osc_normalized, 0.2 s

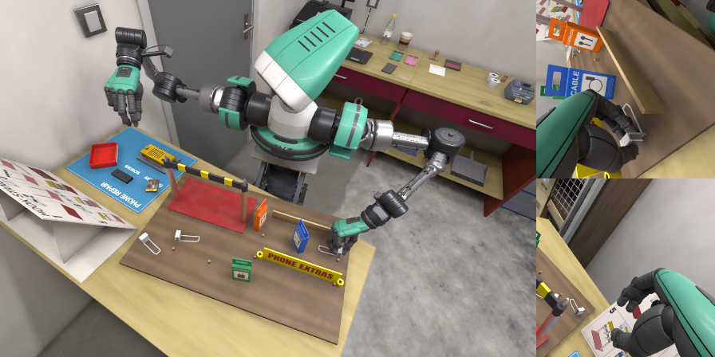R 381 -385 322, 33 11 -94, 89 31 34, 30, tips 14 25 124, 24 69 125, 6 70 125, -10 40 66, -22 39 59. L 414 273 40, 45 10 -89, -3 100 9, 8, tips 15 -33 124, 24 -56 126, 6 -57 125, -10 -40 59, -21 -40 54. Base. Camera 869 113 808, -64 -14 -75, -30 95 8

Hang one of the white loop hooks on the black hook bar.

[0.000, 0.000, 0.000, 0.000, 0.000, 0.000, 0.38, 0.000, 0.000, 0.000, 0.000, 0.000, 0.000, 0.000, 0.000, 0.000, 0.000, 0.000, 0.000, 0.000, 0.000, 0.000, -0.001, -0.009, 0.079, 0.000, 0.000, -0.028, 1.00, 0.000, 0.000, 0.000, 0.000, 0.000, 0.000, 0.000, 0.000, 0.000, 0.000, 0.000, 0.000, -0.002, -0.005, -0.008, 0.000, 0.000, 0.000]
